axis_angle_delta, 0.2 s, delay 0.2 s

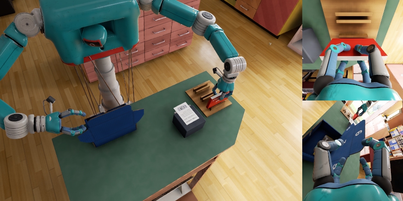R 484 -202 231, 12 93 -33, 99 -10 8, 60, tips 0 -37 123, 36 0 123, 0 37 123, -36 0 123. L 547 467 103, 1 0 -100, -76 65 0, 17, tips 0 16 123, 16 0 122, 0 -15 123, -15 0 123. Base. Camera 954 -132 918, -53 26 -81, 43 90 1

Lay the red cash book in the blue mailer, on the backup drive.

right position: 0.0 0.0 0.0; gripper: 6.1; thumb: 0.0 0.0 0.0; index: 0.0 0.0 0.0; middle: 0.0 0.1 0.0; ring: -0.1 0.0 0.0
left position: -0.9 -4.6 7.4; rotation: -0.01 -1.00 0.01 0.8; gripper: 0.2; thumb: 0.0 -1.7 -0.9; index: -2.2 0.0 -1.3; middle: 0.0 2.2 -1.4; ring: 2.3 0.0 -1.4
base: 0.0 0.0 0.0
